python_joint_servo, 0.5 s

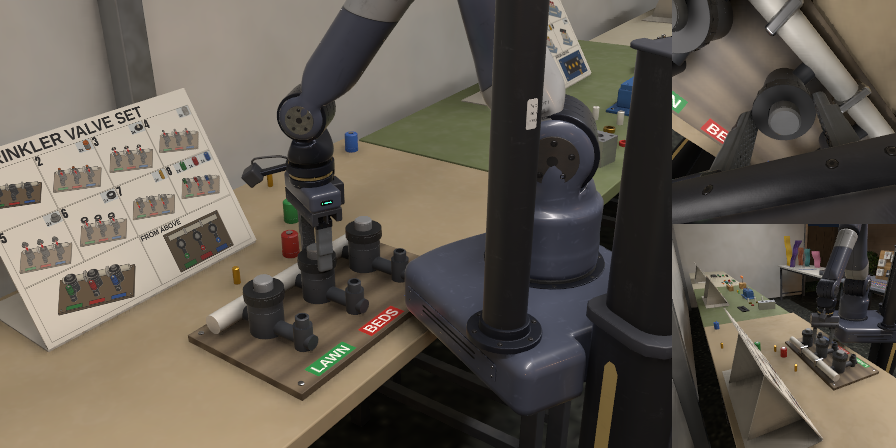R joints -51 31 114 0 35 143, 267 260 87, 0 0 -100, 100 -3 0, 57. Torso joints 541. Base. Camera -694 640 646, 82 -36 -44, -42 -91 -5
arm.servo_j([-0.895, 0.546, 1.984, 0.001, 0.612, 2.492])
arm.gripper.move(0.057)
torso.move(0.541)
base.move(0.000, 0.000, 0.000)

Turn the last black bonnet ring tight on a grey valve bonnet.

arm.servo_j([-0.895, 0.548, 1.983, -0.001, 0.612, 2.598])
arm.gripper.move(0.049)
